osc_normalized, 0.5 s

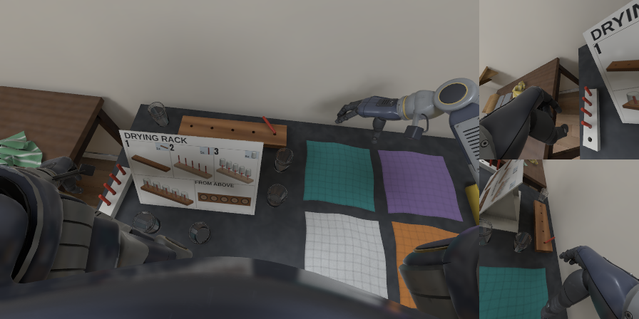R 494 -310 242, 0 -1 -100, 57 82 0, 96, tips 15 -12 123, 21 106 124, 4 106 125, -13 107 122, -28 104 102. L 250 477 217, -11 11 -99, -86 -51 4, 14, tips 15 -27 124, 15 -68 126, 6 -44 74, -10 -40 66, -21 -39 60. Base. Head 6 64. Camera 94 5 792, 43 4 -90, 10 -99 0

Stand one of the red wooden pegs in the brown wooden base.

[0.001, -0.003, -0.325, 0.000, 0.000, 0.000, -1.00, 0.000, 0.000, 0.000, 0.000, 0.000, 0.000, 0.000, 0.000, 0.000, 0.000, 0.000, 0.000, 0.000, 0.000, 0.000, 0.000, 0.000, -0.326, 0.000, 0.006, -0.005, 0.71, 0.000, 0.000, 0.000, 0.000, 0.000, 0.000, 0.000, 0.000, 0.000, 0.000, 0.000, 0.000, 0.000, 0.000, 0.000, 0.000, 0.000, 0.000, 0.000, 0.000]
